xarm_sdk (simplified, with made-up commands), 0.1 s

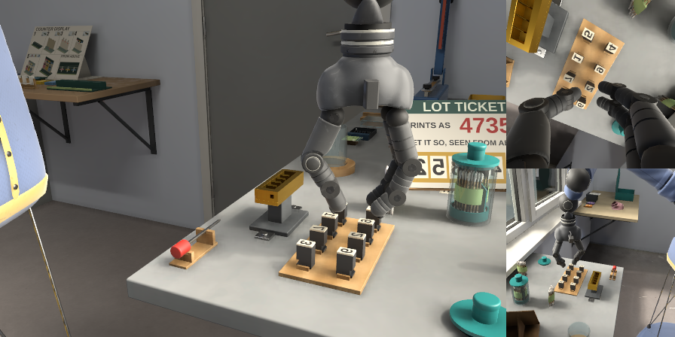R 706 -5 89, 0 0 -100, 99 11 0, 27, tips 0 -28 177, 15 22 178, -15 22 178. Camera 669 -583 311, -16 94 -31, 99 16 -2
arm.set_servo_cartesian([706.4, -4.5, 89.4, 179.9, -0.2, 96.4])
arm.set_gripper_position(153)
arm.move_thumb(0.0, -27.9, 176.8)
arm.move_index(15.2, 22.1, 178.2)
arm.move_middle(-15.2, 22.1, 178.2)

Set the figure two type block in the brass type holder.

arm.set_servo_cartesian([706.4, -4.7, 89.5, 179.9, -0.2, 96.4])
arm.set_gripper_position(107)
arm.move_thumb(0.0, -22.9, 176.8)
arm.move_index(15.2, 21.1, 178.2)
arm.move_middle(-15.2, 21.1, 178.2)
